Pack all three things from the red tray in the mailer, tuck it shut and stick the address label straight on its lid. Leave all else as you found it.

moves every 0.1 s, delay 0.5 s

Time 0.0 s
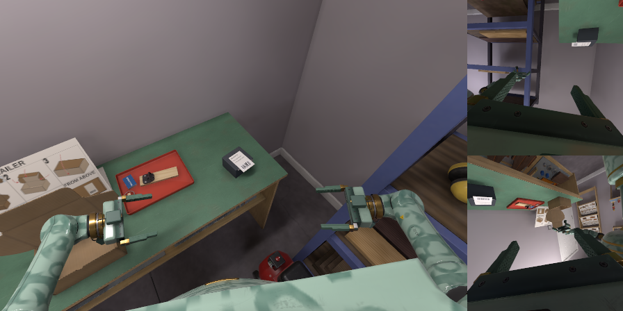C551 R566653319406532513488504401110e598605249 L437653315588533535469484594110e408610231

hold
B501504504
B503515514
B506528526
L494501500 B508538535
B508543539
B508542539
B507535533
R505500498 B505524522
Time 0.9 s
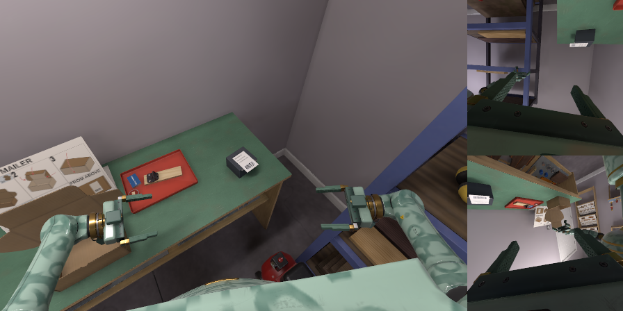C551 R565653319406532513488504401110e597605248 L437653315588534535469484594110e407610232

B502511510
B502503509
B505503518
B509505530
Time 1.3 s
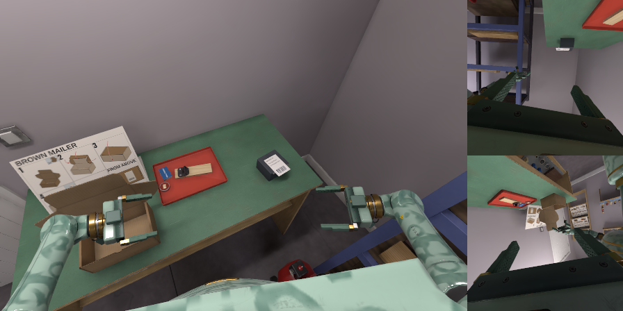C552 R567652319406533513488503401110e602605247 L438653315588533535469485594110e412610231

B512506541
B514508552
B517510561
B519511568
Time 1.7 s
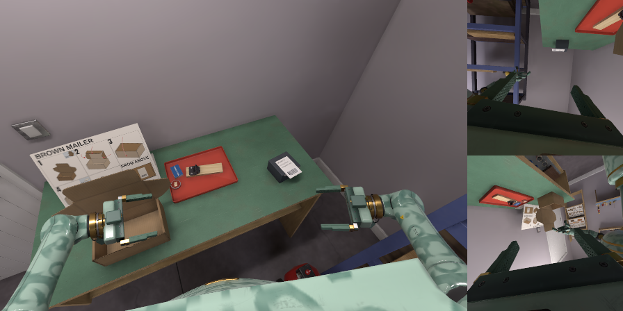C551 R566652319406532513488504401110e598605249 L438653315588533535469484594110e408610231

B520512573
B520513577
B521513578
B521513578
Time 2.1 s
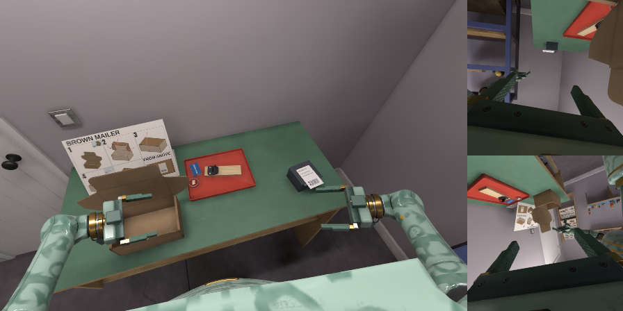C551 R566652319406532513487504401110e600605245 L438653315588533535469484594110e409610232

B520512574
B519511569
B517510562
B515509554
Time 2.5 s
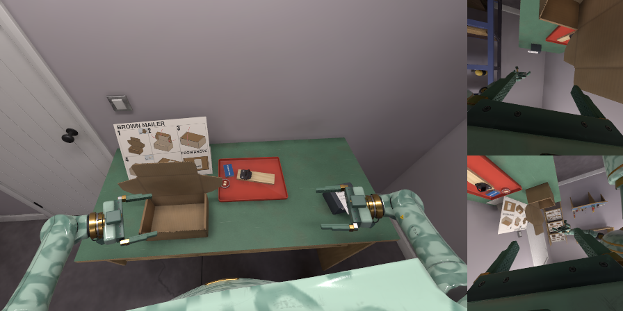C551 R566653319406532513488503401110e598605249 L437653315588533535469484594110e408610231

B512507543
B509505532
B505503520
hold
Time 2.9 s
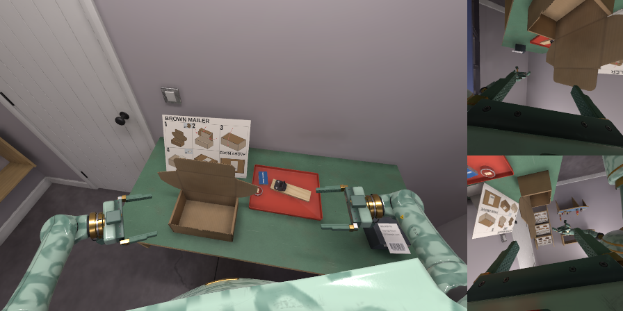C551 R566653319406532513488503401110e599605245 L437653315588533535469484594110e409610232

hold
hold
hold
hold
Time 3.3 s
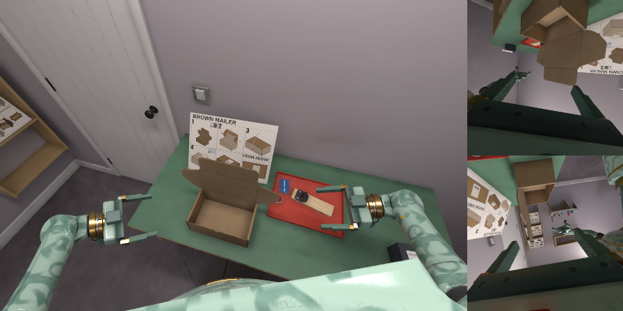C552 R567653319406532513488503401110e599605247 L438653315588533535469484594110e409610231

R503499506504495498478 L500499502505502506460
R507499511507489497500 L501499502510505512460
R509498513509487496500 L502499503512506514460
R509498513509488496500 L502499504512506513500
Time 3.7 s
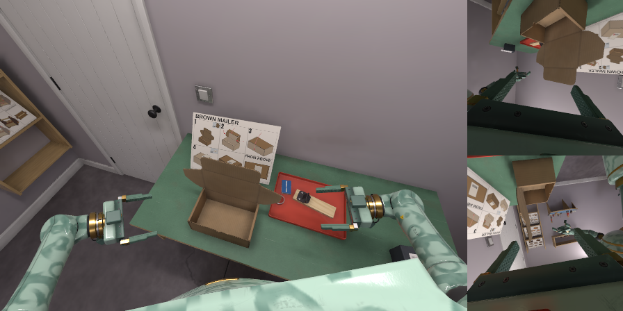C551 R566653319406532513488504401110e598605249 L437653315588533535469484594110e408610231

R509498513509488496500 L502498504512506513500
R508498512509487496500 L501498503512507513500
R508498511509487495500 L501498503512507513460
R508499511509488495500 L501498504512507513474
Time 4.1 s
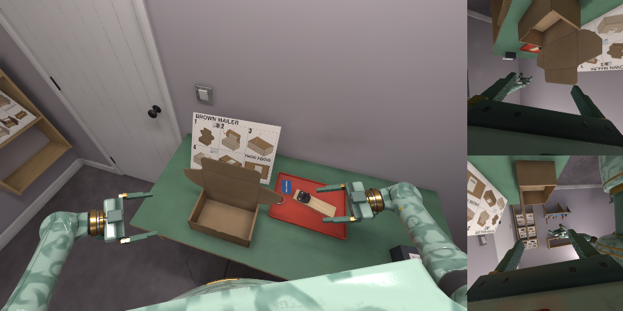C551 R568652322406534507495509401088e599603255 L438653315586538534474475593110e408610230

R508499511509488495500 L502497503512507513500
R508499510509488496500 L501497503512507513500e505502498
R508499509510488496500 L501498503512508512500
R507500509510488495500 L501498503512508512500
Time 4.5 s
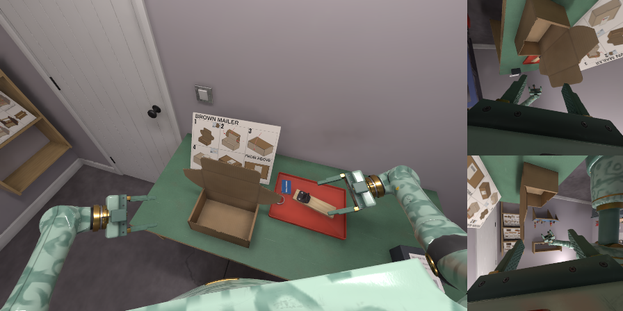C551 R571652327408539495515522404088e599599268 L438652317581548534490455589070e409610229

R507500509509488495500 L501497504512508512500
R507499508509488495500 L501496503511509512500
R507499508510488495500 L501496504512509512500
R507500508510488496500 L500496504512509511500
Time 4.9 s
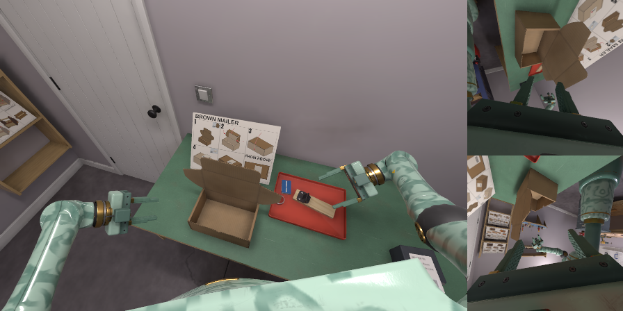C551 R575651332413547483535535413088e597594280 L439651319573558536512438577044e410611228

R507499507510488496500 L501496503512510511500
R507499507510488495500 L501495503512510511500e503501500
R507499507510488495500 L501495503512510510500e504502500
R507498507510488496500 L501494503512511510500
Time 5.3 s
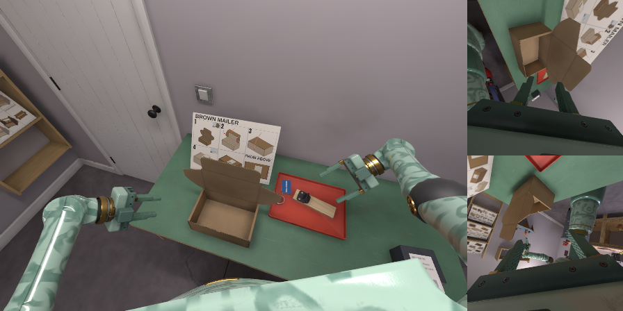C551 R578651335419554477550543425088e594587290 L440650320568564537531430565044e411611228

R507499506509488496500 L501493504512511510500
R506499506510488496500 L500493504512511509500
R505498507510488496500 L500493504511512509500
R506498505510489496500 L500492503511512509500
